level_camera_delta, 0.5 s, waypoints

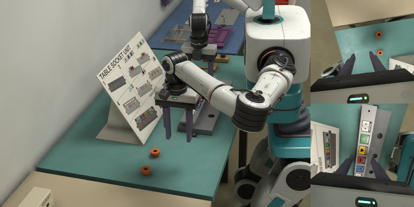R 119 863 1653, 0 100 0, 95 0 -32, 70. L 21 842 1264, 0 100 0, -95 0 32, 57. Base. Camera 965, -3 49 87, 100 7 0

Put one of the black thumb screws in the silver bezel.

R500500500500500500500 B471500504
